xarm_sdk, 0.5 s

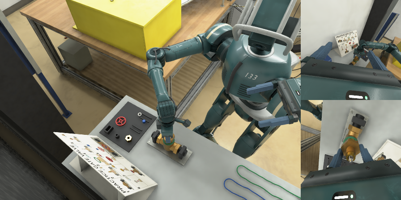R 470 -11 131, -1 0 -100, 53 85 0, 51. L 297 224 497, 85 -46 -26, -48 -88 -3, 110. Base. Camera 716 440 1077, -23 -56 -79, -87 49 -10
right.set_servo_cartesian([470.3, -11.1, 130.5, -179.8, -0.3, 147.7])
right.set_gripper_position(393)
left.set_servo_cartesian([297.5, 223.9, 497.2, -172.4, -74.8, -36.2])
left.set_gripper_position(850)
base.move(0.0, 0.0, 0.0)

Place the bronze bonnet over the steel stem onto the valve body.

right.set_servo_cartesian([470.6, -11.1, 119.1, -179.8, -0.3, 147.7])
right.set_gripper_position(319)
left.set_servo_cartesian([297.3, 223.9, 497.3, -172.3, -74.9, -36.3])
base.move(-0.1, 0.0, 0.0)
